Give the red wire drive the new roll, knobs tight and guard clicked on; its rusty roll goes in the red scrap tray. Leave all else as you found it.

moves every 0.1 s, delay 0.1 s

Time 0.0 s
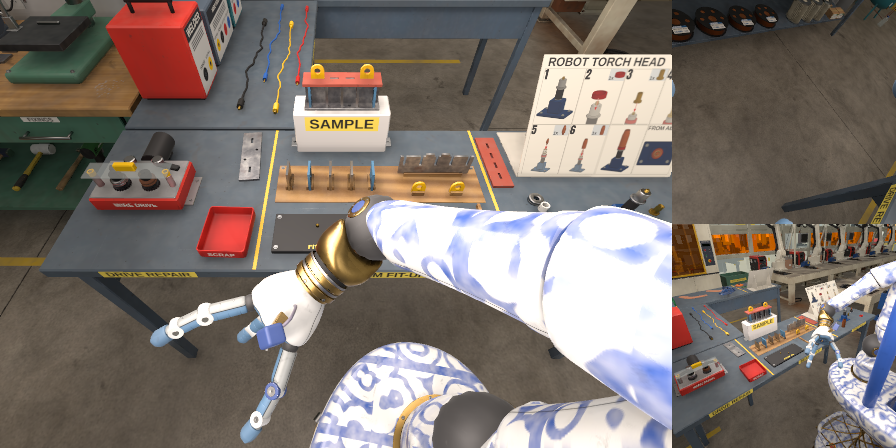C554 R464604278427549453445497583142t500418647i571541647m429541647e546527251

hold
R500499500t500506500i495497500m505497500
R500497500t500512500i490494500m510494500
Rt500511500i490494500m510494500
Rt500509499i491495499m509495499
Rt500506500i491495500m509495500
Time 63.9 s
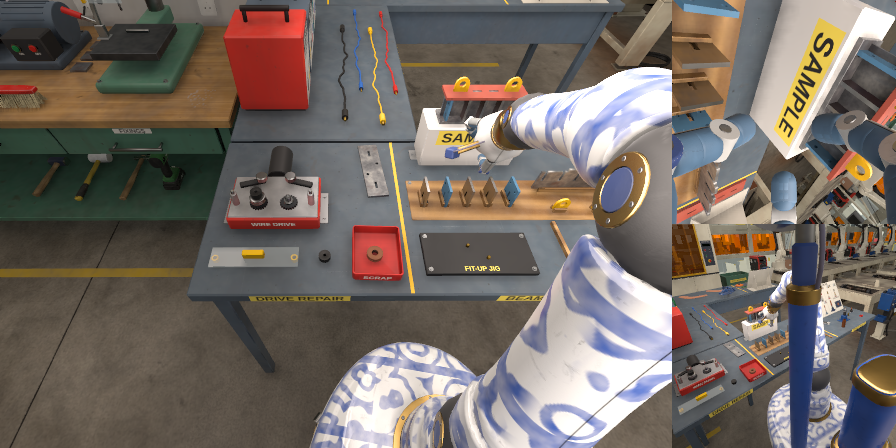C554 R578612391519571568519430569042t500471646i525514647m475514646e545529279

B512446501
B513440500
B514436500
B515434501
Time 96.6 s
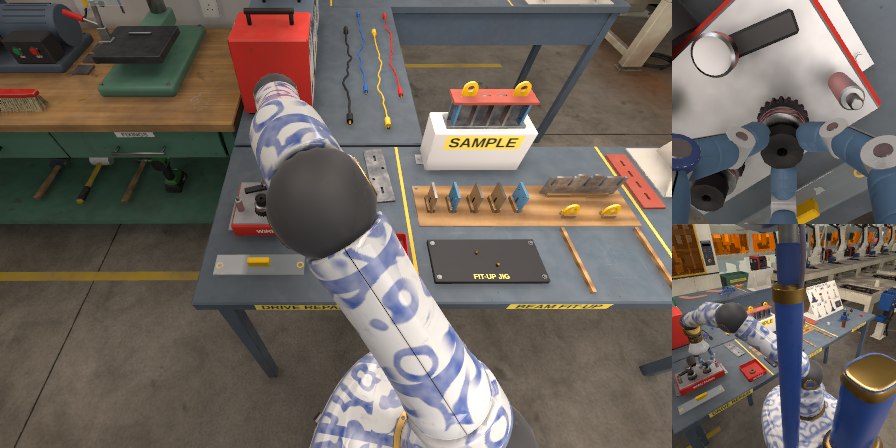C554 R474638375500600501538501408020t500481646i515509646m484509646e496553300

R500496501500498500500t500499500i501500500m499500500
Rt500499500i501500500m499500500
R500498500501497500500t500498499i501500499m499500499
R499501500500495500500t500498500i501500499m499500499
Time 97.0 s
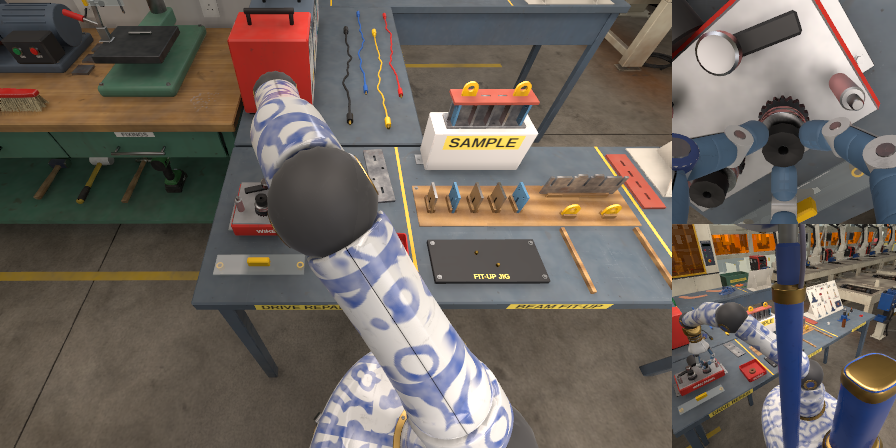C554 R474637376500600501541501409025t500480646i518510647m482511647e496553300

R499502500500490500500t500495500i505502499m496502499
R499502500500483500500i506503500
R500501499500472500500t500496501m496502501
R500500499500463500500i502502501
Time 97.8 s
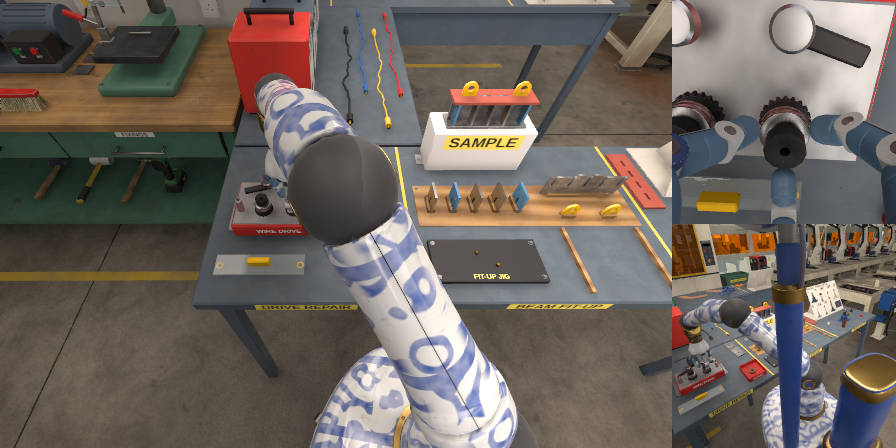C554 R474638376499600501597501475037t500473647i524514647m477513647e502551303

R500500500500444500500
R500500500500444500500
R500500500499444500500
R501499500499445500500
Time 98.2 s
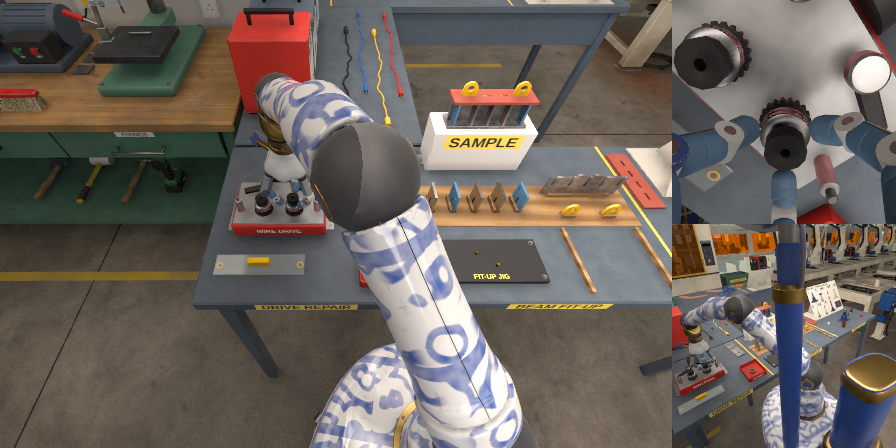C554 R474638375499600500589501545038t500473647i524514647m476514646e506550305

R501500500500445500500
R500500500500444500500
R500500500500444500500
R500500501500444500500
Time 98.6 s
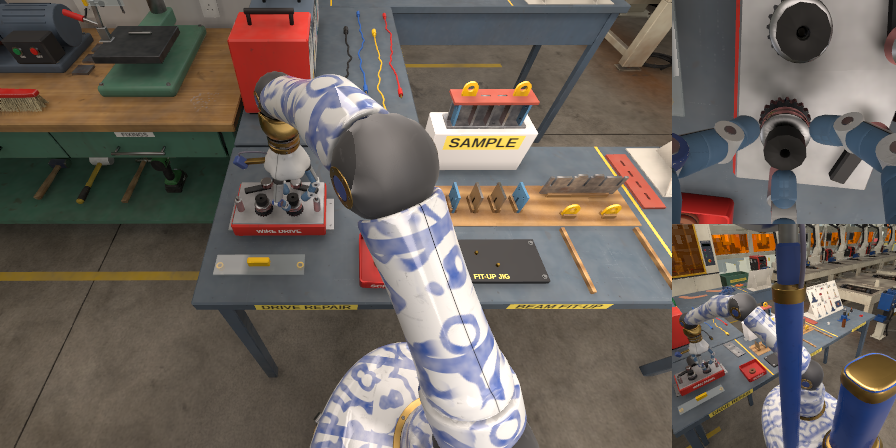C554 R474638376500600499518501598038t500473647i524514647m476514646e511551309

R500499500500444500500
R500499500500444500500
R500500499500444500500
R500500499500444500500
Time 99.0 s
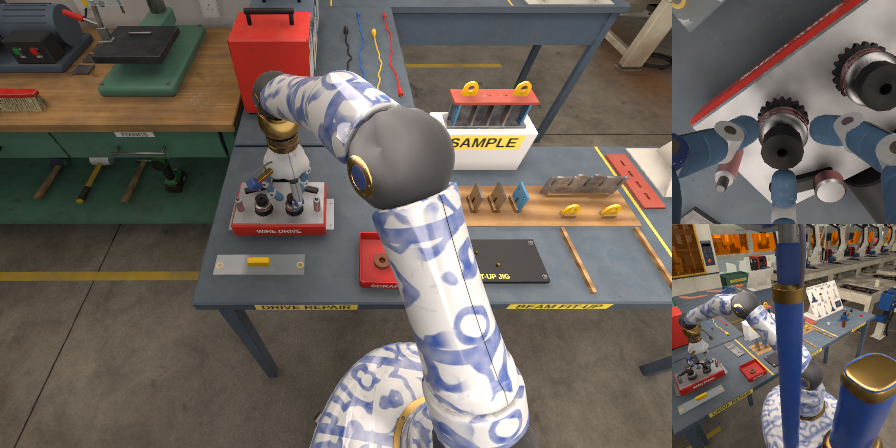C554 R474638376500600499441501580038t500473647i524514647m476514646e515551311

R500500500500445500500
R500500500500445500500
R501500500500444500500
R500500499500444500500
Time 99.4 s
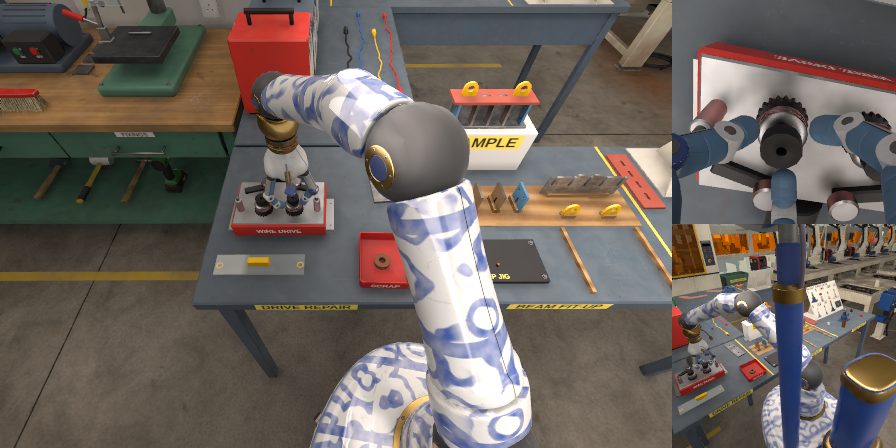C554 R474638376501600500401501512038t500473647i524514647m476514646e520551314

R500500500500444500500
R500500500500444499500e506502504
R500500500500444500500
R500500499500444500500
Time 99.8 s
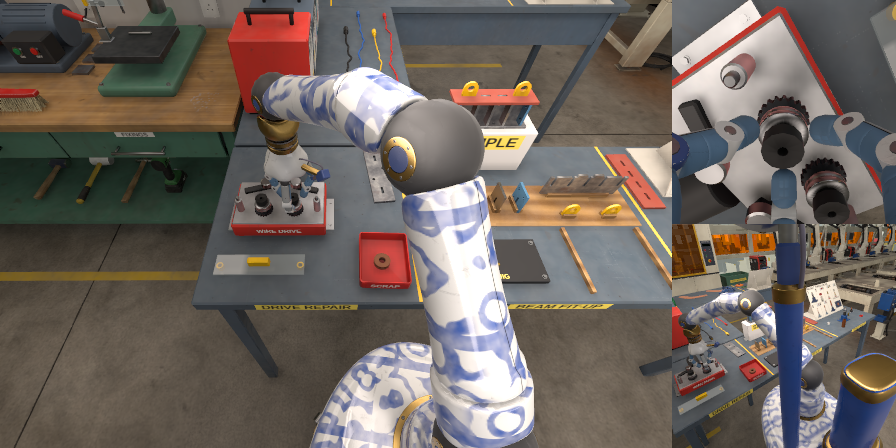C554 R474638376502600501424502435038t500473647i524514647m476514646e523552316

R501500500500445500500
R500500500500444500500
R500500500500444500500
R500499500500444500500
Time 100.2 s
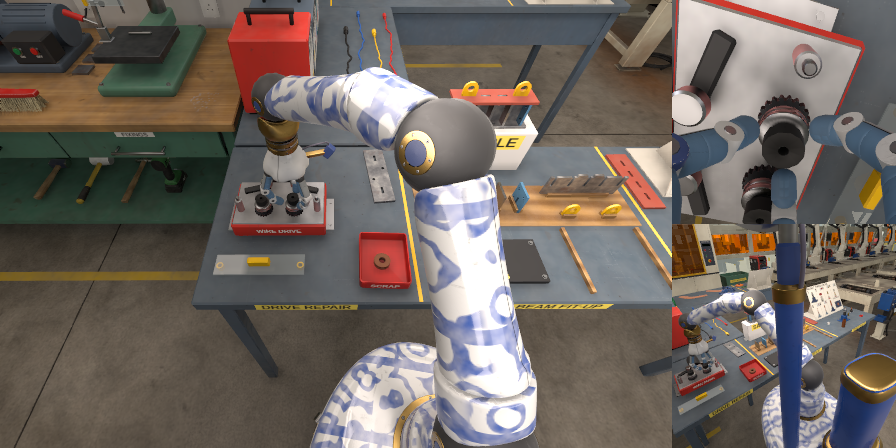C554 R474638376501600501485501401038t500473647i524514647m476514646e527553318

R500499499500444501500
R500500500500448501500
R501500500500467500500
R500500500500488500500
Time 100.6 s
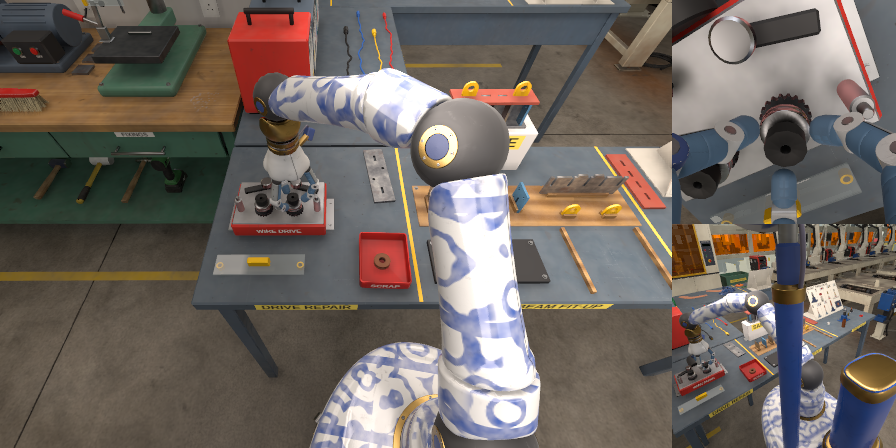C554 R474638376499600501566501425038t500473647i524514647m476514646e532556321

hold
hold
Rt500503500i498498500m502499500
R500500500500501500500t500505500i496497500m507496500
R500500500500502500500t500505500i496497500m506497500
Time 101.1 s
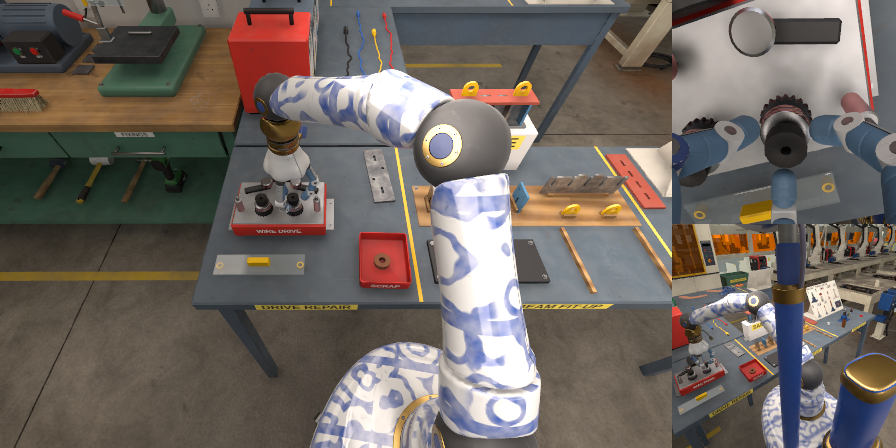C554 R474638376499600501569501428037t500474647i523514647m477513646e532556321

R500500500500502500500t500505500i495498500
R500499500500503500500t500505500i495498500m504498500
R500499500500505500500t500501500i498499500m501499500
R500500500500510500500t500507497i490494495m509495496
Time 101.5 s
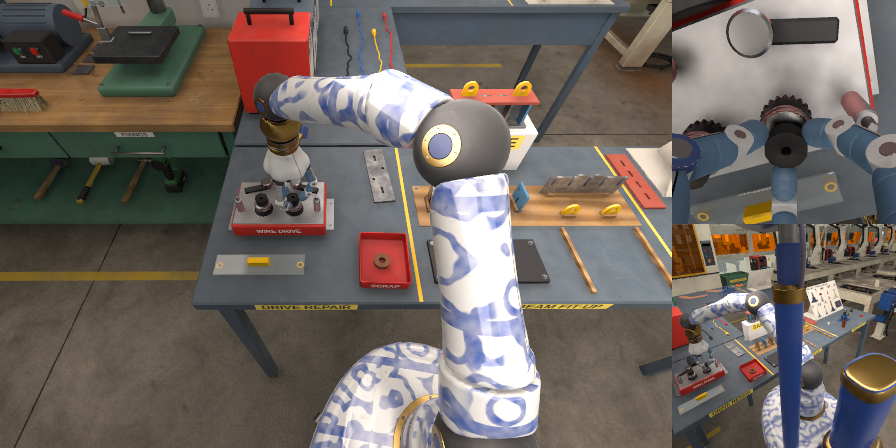C554 R474638376499600501567501425025t500480647i519511647m483510646e532556321

R501500499500517500500t500512494i484491491m514492492
R500500499500528500500t500514493i481490489m517490490
R500499500500538500500t500515492i480490489m517490490
R500499500500546500500t500517491i477489487m519489488
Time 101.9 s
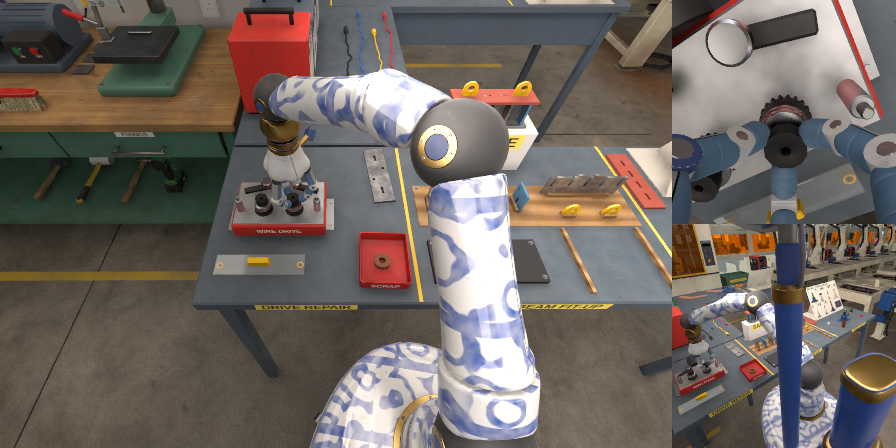C554 R474639375500600501546501411021t500481646i518509646m485509645e530555320

R500499499500552500500t500519490i475487484m522487486
R500499499500555500500t500521488i473485481m525486483
R500498499500556500500
R500498499500557500500m525488483
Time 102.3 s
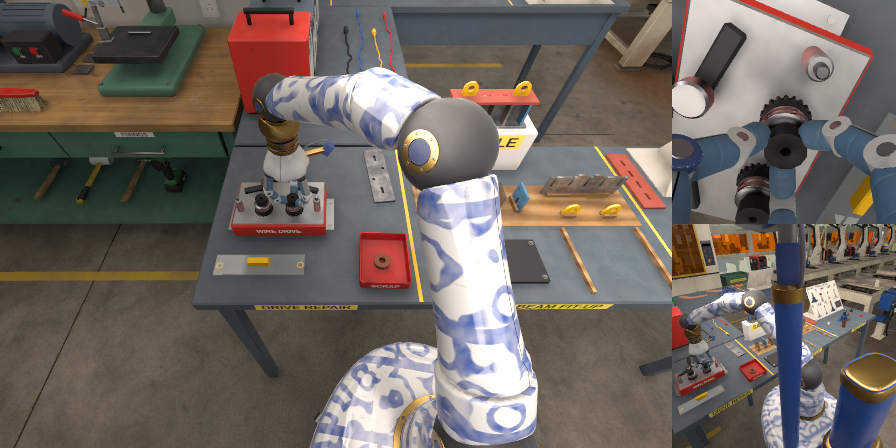C554 R474639376500600501475501403020t500482646i517510646m485507645e526553317

R500498499499557500500i474485482
R500498498499556500500
R500498498500556500500
R499498498500556500500
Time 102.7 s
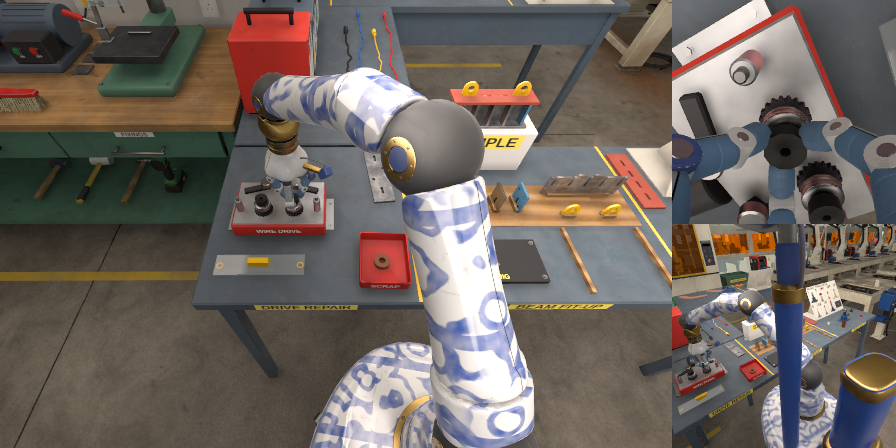C554 R474639376501600500412501453020t500482646i516510646m485507645e522552315

R499498498499555500500i475484482m526489483
R499498498499555500500
R499498498500556500500
R498498499500556500500
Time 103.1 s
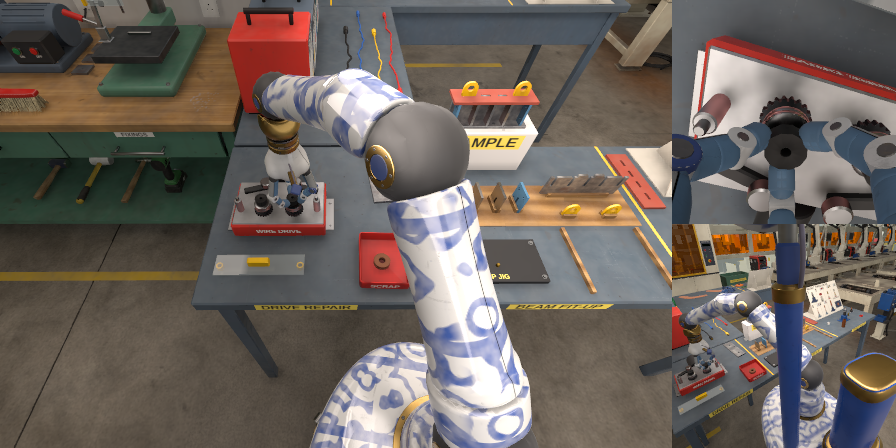C554 R474639376501600499405501532020t500482646i517510646m485507645e518551312

R498498499500556500500
R498498499500556500500i475483482m526490483
R498498499500556500500
R498498499500556501500
